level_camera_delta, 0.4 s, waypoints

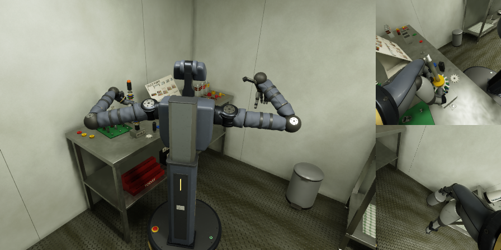R 477 529 1341, 0 100 0, 63 0 78, 96, tips 15 -12 123, 21 106 124, 4 106 125, -13 107 122, -28 104 102. L -351 663 1409, 25 91 -33, -80 0 -61, 24, tips 16 -19 106, 16 -74 108, 6 -44 74, -10 -41 65, -22 -40 58. Base. Camera 1613, 1 46 89, 100 -2 0

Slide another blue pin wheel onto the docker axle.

Rt500500500 L494485508500500500505t500504501i500496500m500500500r500501501l501501502
